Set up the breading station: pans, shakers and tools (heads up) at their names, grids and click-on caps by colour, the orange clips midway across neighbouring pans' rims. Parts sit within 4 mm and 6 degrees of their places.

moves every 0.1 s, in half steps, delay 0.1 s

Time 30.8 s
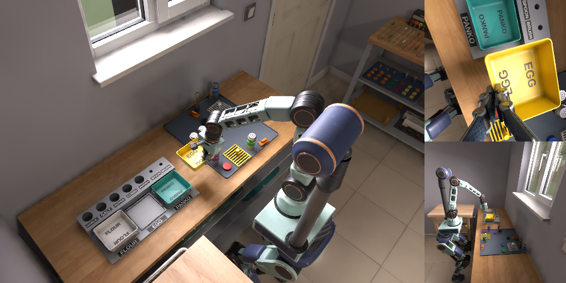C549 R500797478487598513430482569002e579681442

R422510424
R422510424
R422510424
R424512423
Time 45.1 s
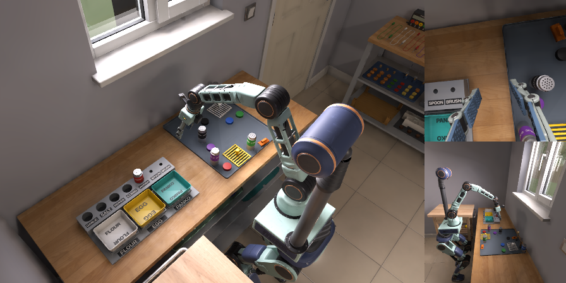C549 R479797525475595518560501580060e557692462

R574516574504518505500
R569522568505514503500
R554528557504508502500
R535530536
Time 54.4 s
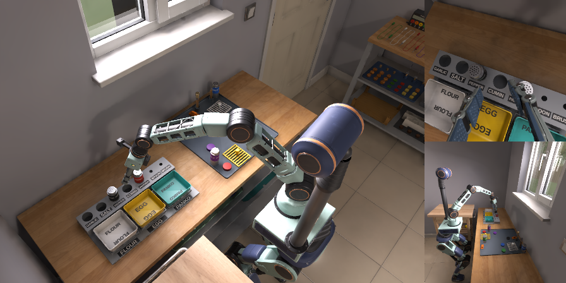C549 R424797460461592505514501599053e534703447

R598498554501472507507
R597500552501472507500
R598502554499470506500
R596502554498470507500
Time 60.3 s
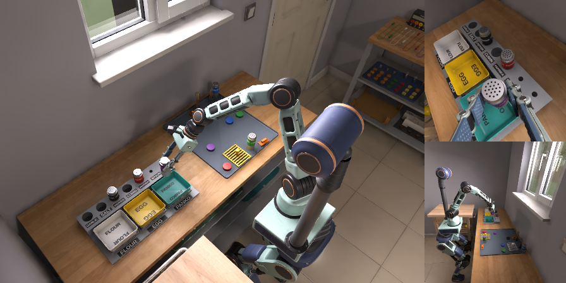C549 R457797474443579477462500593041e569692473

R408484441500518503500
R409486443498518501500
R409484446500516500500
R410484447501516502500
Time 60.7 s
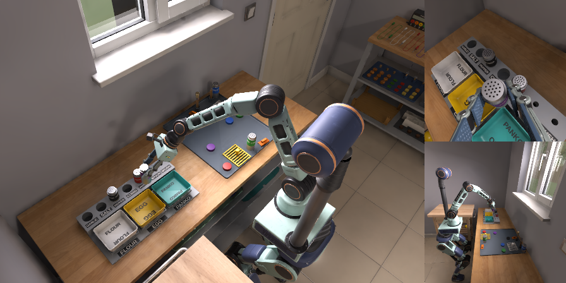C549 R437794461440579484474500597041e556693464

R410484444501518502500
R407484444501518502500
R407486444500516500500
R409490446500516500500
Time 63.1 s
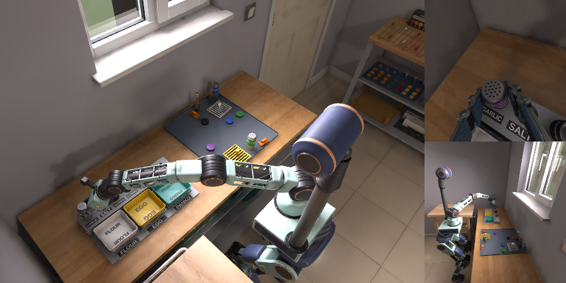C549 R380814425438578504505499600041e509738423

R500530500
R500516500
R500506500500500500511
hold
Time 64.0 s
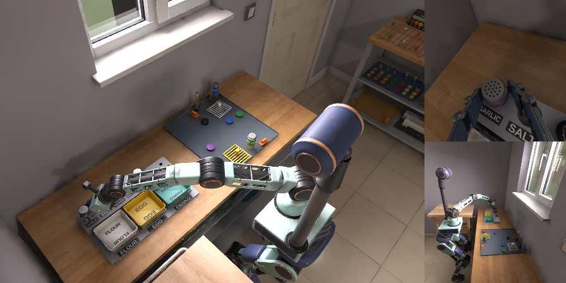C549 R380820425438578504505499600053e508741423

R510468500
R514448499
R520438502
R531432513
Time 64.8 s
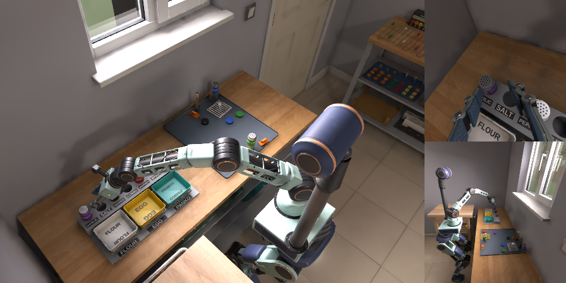C549 R392800430438578504505499600053e520718425

R594488558499498493500
R594494558498498491500
R594496558500498490500
R595498559500498490500
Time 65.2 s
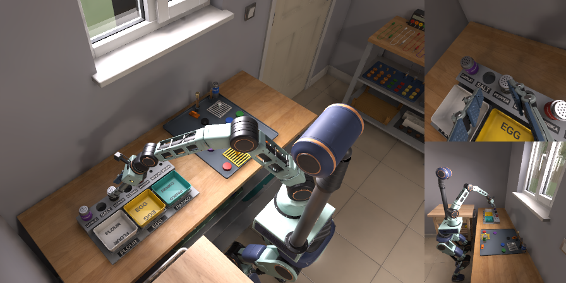C549 R415797444441581503504499600053e533703434

R595500556500498490500
R594502558500498490500
R595500559500498490507
R595500559498498491500
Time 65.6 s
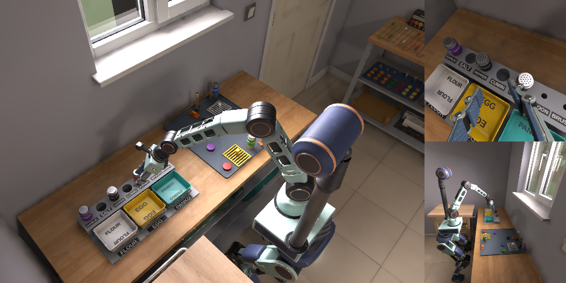C549 R435797457446584502502499600053e546693441

R595502559498498491500
R594502560500498490500
R592500559500498490500
R593500556500498490500
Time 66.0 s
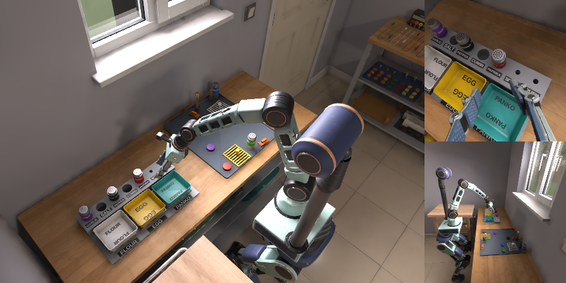C549 R456797469451587501500499600060e559687447

R594500558500498490500
R594500558500498490500
R592500559499498493500
R592500559499498493500
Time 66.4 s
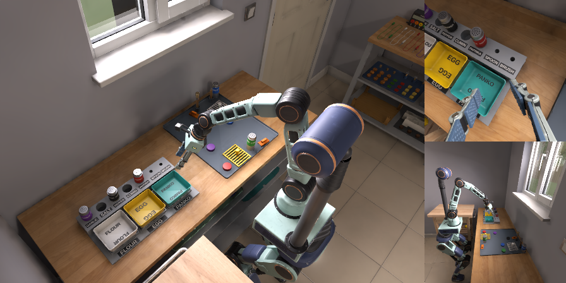C549 R476796482457590500499499600060e570684449

R594500558500498490500
R593500556500498490500
R591500557501498492500
R594500560501498492500
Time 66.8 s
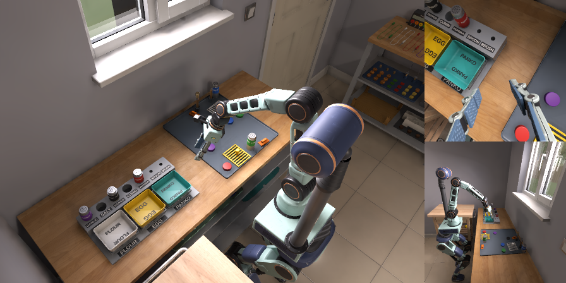C549 R497796495461592499497500600060e579682448

R594500560501498492500
R594500558500498490500
R594500558500498490500
R592498559501498492500
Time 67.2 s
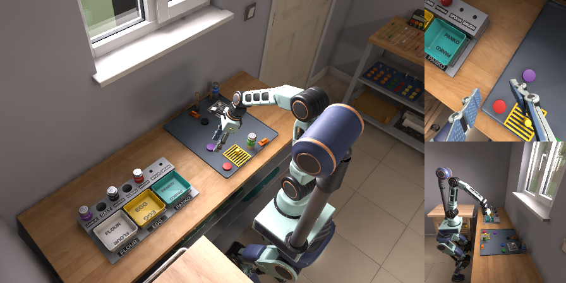C549 R518796507467594498495500600060e583681448

R594500560501498492500
R592502559501498492500
R592506559501498492500
R594508558501500492500
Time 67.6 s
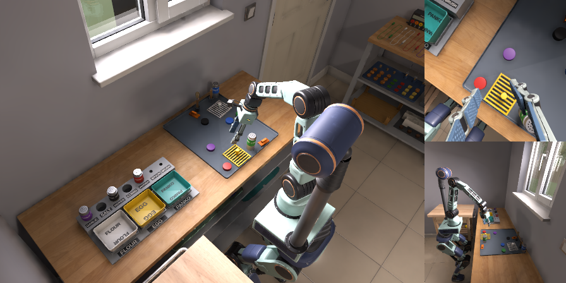C549 R538796520472596498493500600060e585681451

R591512557501500494500
R582520552
R567526544500500497500
R543528527
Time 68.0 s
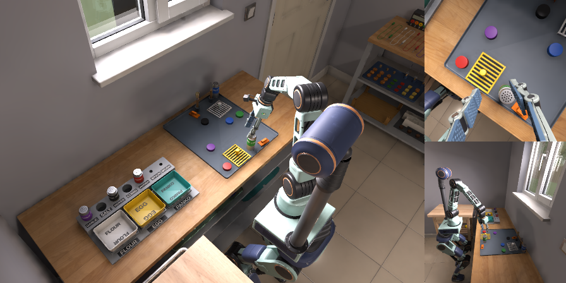C549 R555799531475597498493500600060e586683459

R521526513
R508516506502500499500
hold
R500500500
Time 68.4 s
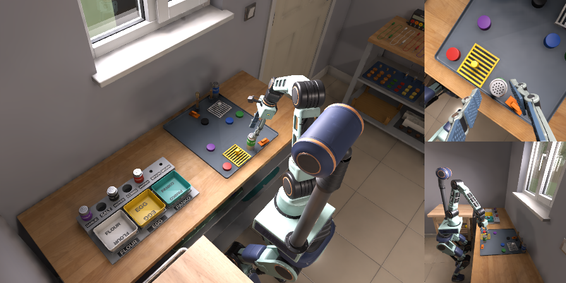C549 R562804535476597498493500600060e586685464

hold
hold
hold
R498512501
R498526504
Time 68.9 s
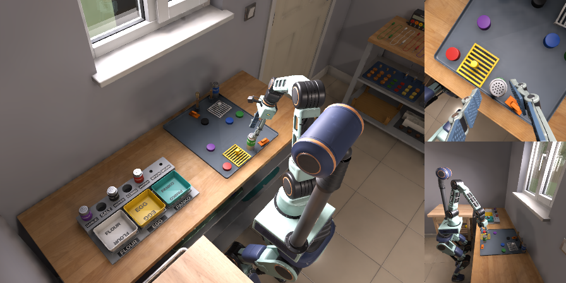C549 R562804535476597498493500600060e586685464

R498542504e486510527
R498552504501500502500
R497554503
R501548502
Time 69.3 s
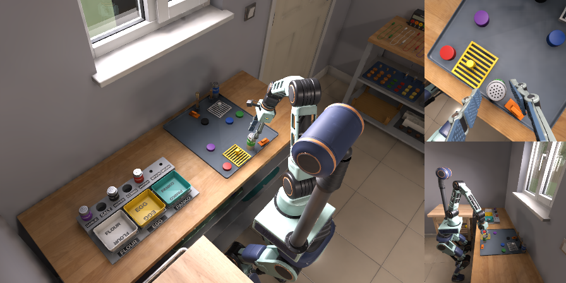C549 R561813536476597498493500600060e583687470

R500536500
R499524498
R500512500
hold
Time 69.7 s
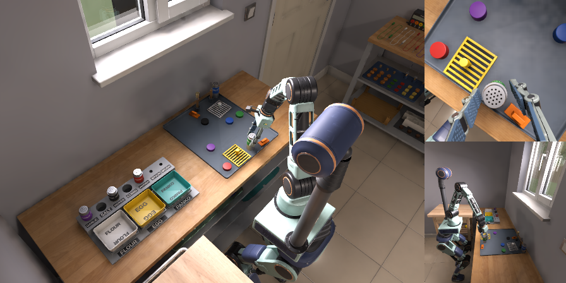C549 R561821536476597499493500600060e583690475

hold
R500500500500500500460
R500500500500500500460
R500500500500500500460
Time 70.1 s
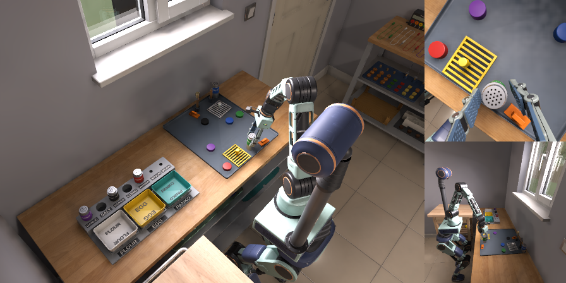C549 R561821536476597499493499600055e583690475

R500498500500500500460
R500500500500500500490
R500500500500500500490
R500500500500500500490
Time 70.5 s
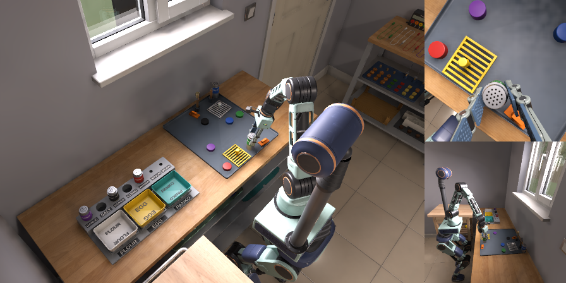C549 R561821536476597499493499600041e583690475

hold
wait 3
R499484498
R497466497
R487448490
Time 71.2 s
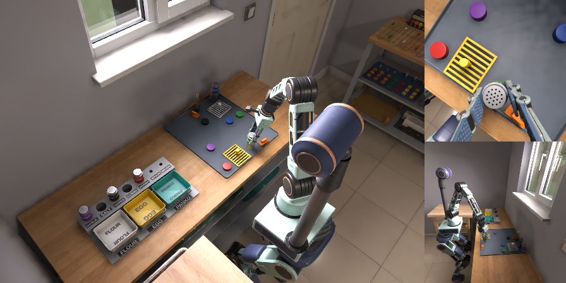C549 R561819536476597499493499600041e583689474

R472436484
R447434473
R428442463
R415452456499498498500
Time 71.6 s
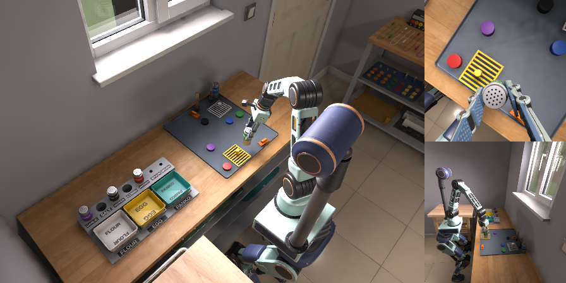C549 R553806531476597499493499600041e583685464

R411460454
R408468454498498501500
R408474454
R407478452500498503500
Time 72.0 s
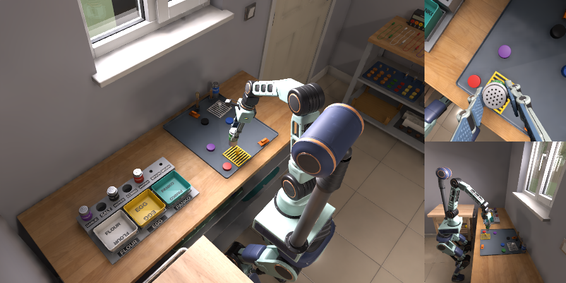C549 R536799523476597499492500600041e582682456

R407480452500498500500
R404484452500498500500
R404484452
R407486452498498501500
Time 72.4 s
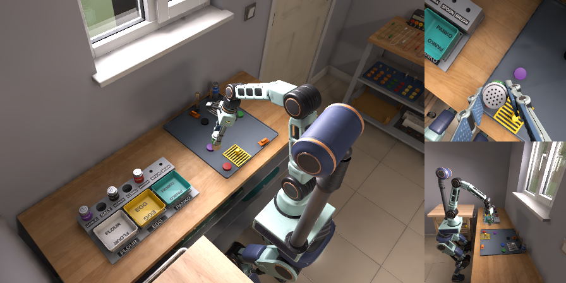C549 R512794511476597498491500600041e578682453

R407484452500496503500
R404484452
R404484452500498500500
R405484454
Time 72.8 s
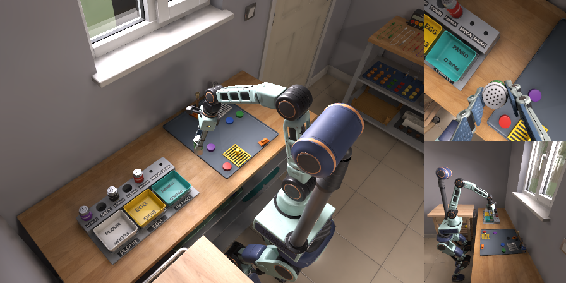C549 R494791502476597498489500599041e572684453

R404484452
R405484454500498503500
R405484454
R405484454501498502500
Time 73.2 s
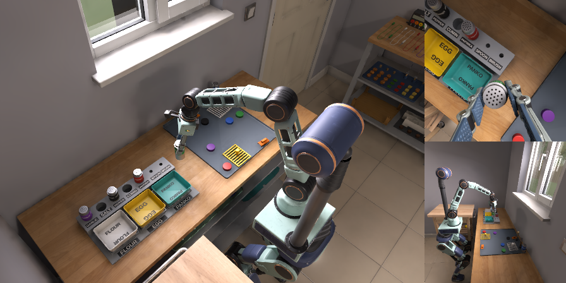C549 R470787490476597497487500599041e562687454

R407484452501498502500e442526493
R407486452e438532491
R405488454498498501500e437536495
R405494454e432542496
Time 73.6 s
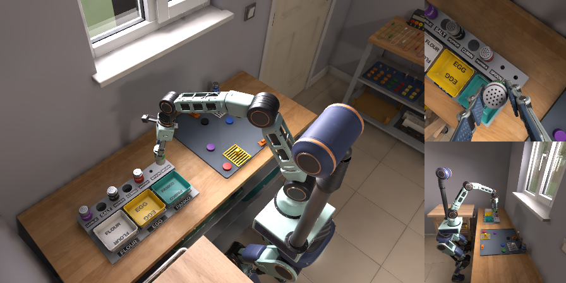C549 R450784479477597497486500599041e549693453

R405500454500498503500e430550493
R405512454
R406524455500498503500
R415544459
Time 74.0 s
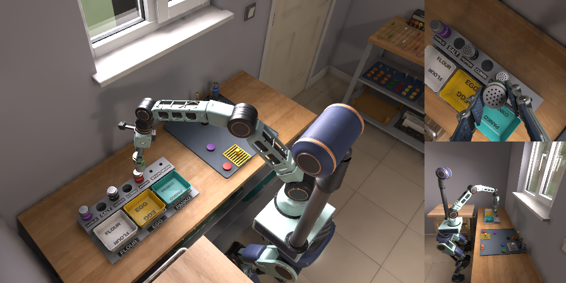C549 R429785469476597496485500599041e533705452

R430560465
R450570477
R470570486
R486556496
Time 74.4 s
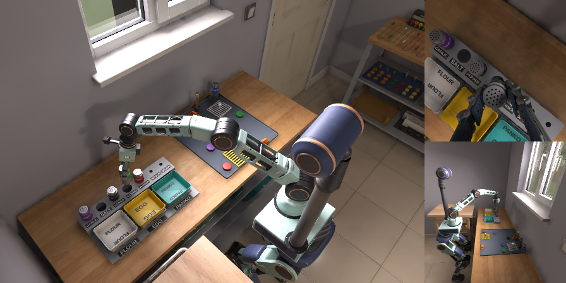C549 R416799462476597496484501599041e519720450

R496538498
R500518500
R501504502
hold
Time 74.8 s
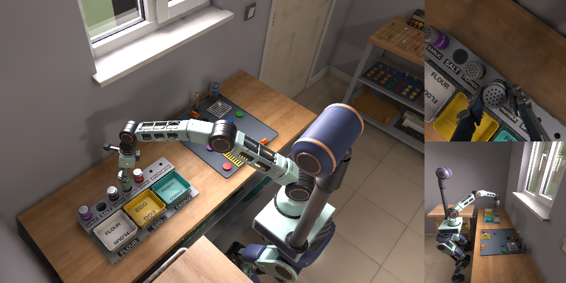C549 R415807462476597496484501599041e517723450

hold
R500510500
R500518500
R500524500
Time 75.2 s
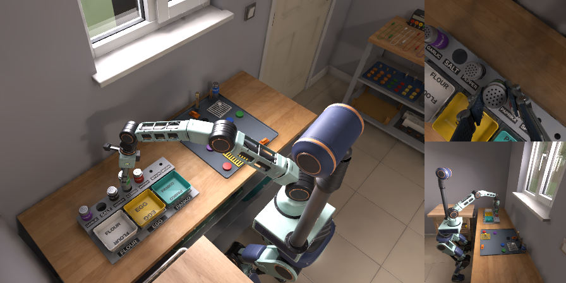C549 R415808462476597496485500599041e517724450

R500526500
R500534500
R500540500
R502538499
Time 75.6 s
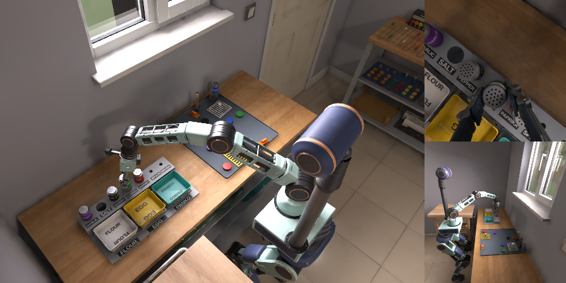C549 R414814462476597496484501599041e516725450

R500530500501500502500
R500516500
R500506500500498500512
hold
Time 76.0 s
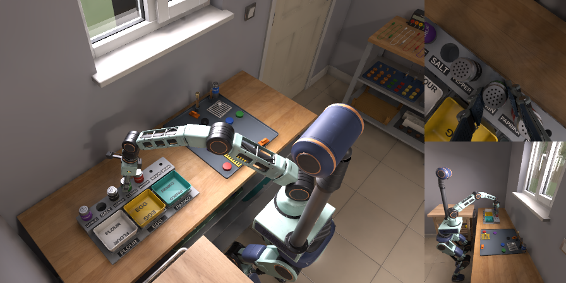C549 R414820462475597496484500599041e515727450

R500502500500500500500
hold
hold
hold
R503484500
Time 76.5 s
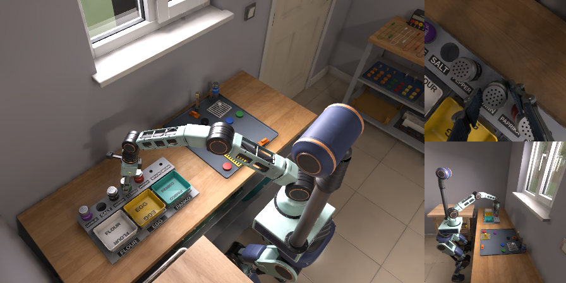C549 R414820462475597496484500599053e515727450

R504466502
R506446501
R508436504
R520440525500502500500
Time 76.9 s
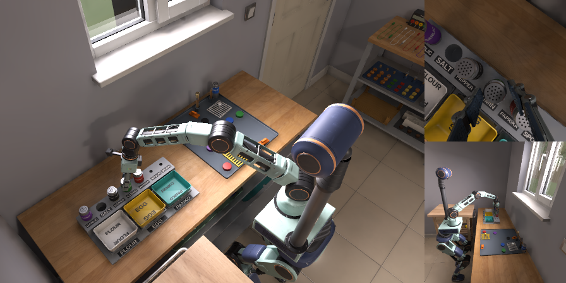C549 R415813462475597496484500599053e517724450

R533450550500504500500
R547466573498508501500
R553478586500516503500
R558488592500524503500
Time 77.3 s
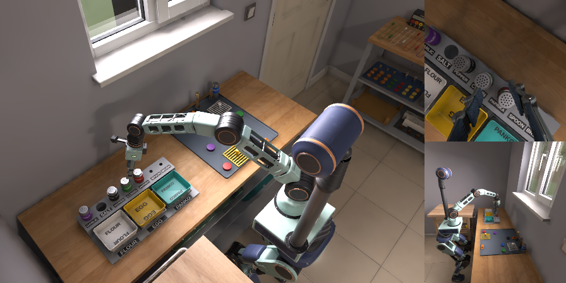C549 R422803471474597497487500599053e524715454

R559492594499528506500
R558494592499530506500
R559494594501532504500
R558496592501532504500
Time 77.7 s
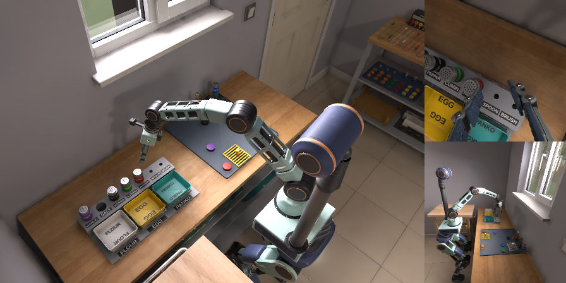C549 R435800492470595502507500600053e534707459

R559496594502532506489
R559496594502532506500
R558496592502532506500
R559498594504532505500
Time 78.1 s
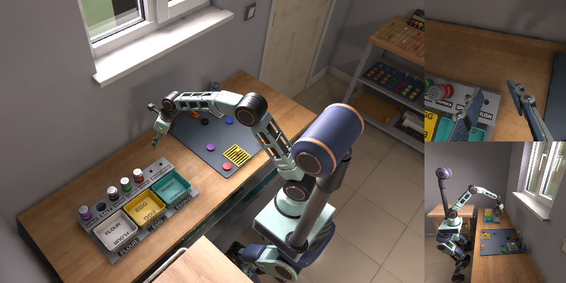C549 R447799512467594511531500595046e541702463

R558498592504530505500
R558496592504532505500
R559496594504532505500
R557496595504532505500
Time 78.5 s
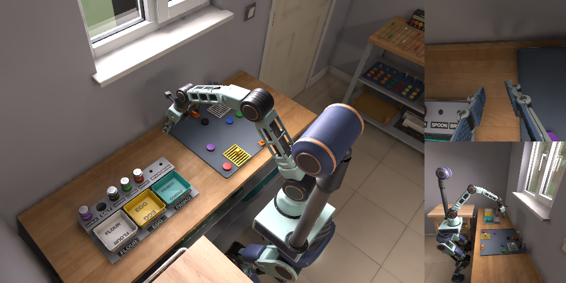C549 R460799533467592520553500585042e546700466

R559496594504532505500
R559496594505532503500e500506513
R559496594505532503500e497510515
R556496591505530503500e498512520
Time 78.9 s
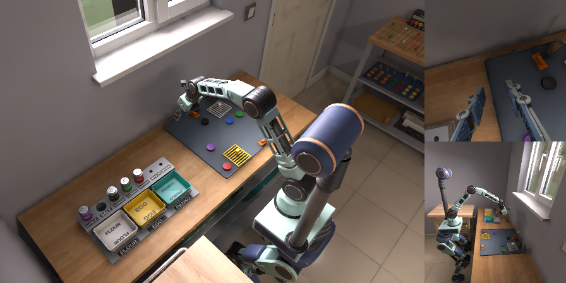C549 R473798554470590531571500570042e548701470

R560496595505532503500
R560494595507532505500
R559498594507532502500
R560496595507532502500
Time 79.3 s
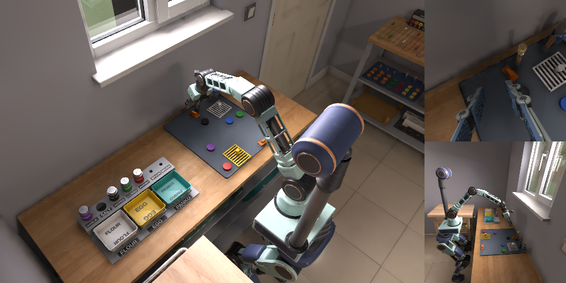C549 R486797574475588540586500552042e547704476

R559496594507532502500
R562494594507532502500
R558496592507528502500
R558504592507522502500
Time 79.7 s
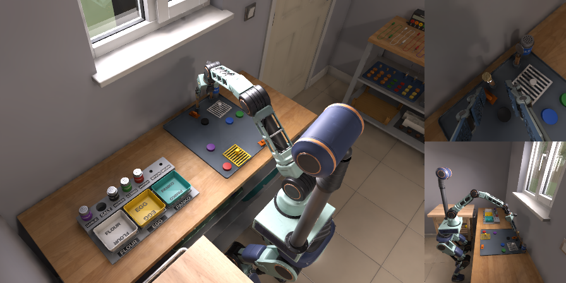C549 R499796594485586549595500530042e546711483

R555518586506516501500
R537544558503510500500
R516564529
R503560510
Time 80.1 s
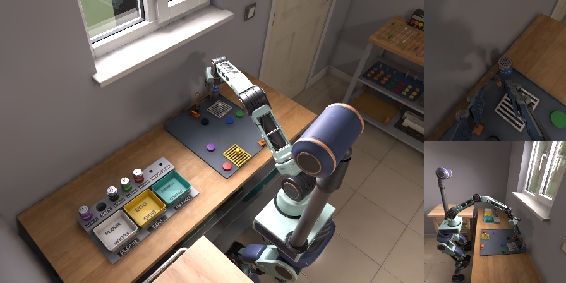C549 R510800611491585552598500517042e547721494

R500540503
R502518499
R500506497
hold
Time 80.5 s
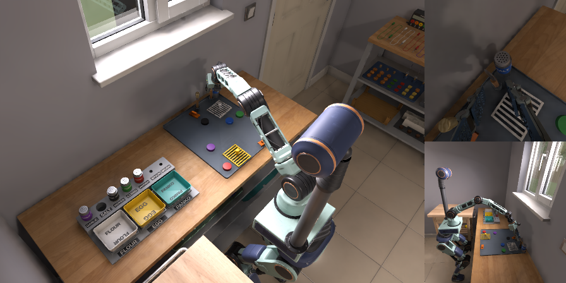C549 R511810613491584553599500517042e546725496

hold
R497510505
R495520512
R494532521500502500500
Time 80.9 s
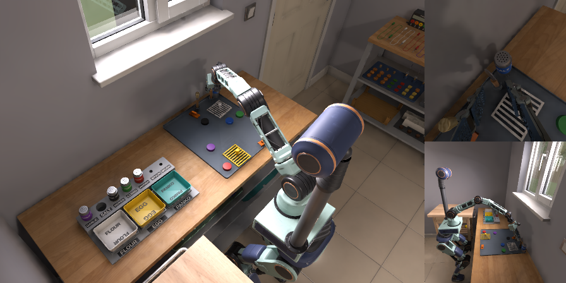C549 R510810613491584553599500517042e545725496

R495538525
R495542525
R496536524
R497526518
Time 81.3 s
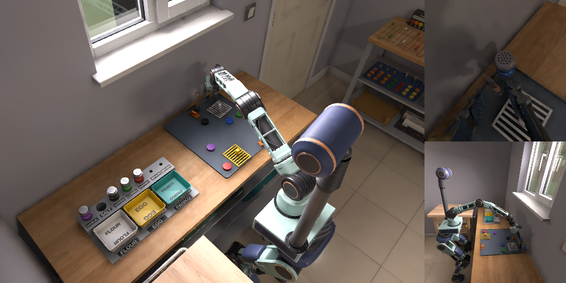C549 R509818618491584553599500516042e545734501

R497518513
R498508507
hold
R500500500
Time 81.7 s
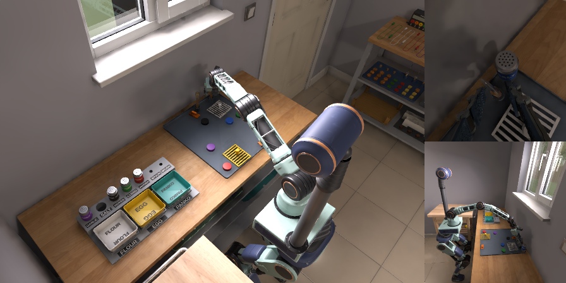C549 R509822621491584553599500516042e545740504

R499500498501500502460
R499500498501500502460
R500500500500500500460
R500500500499500498466
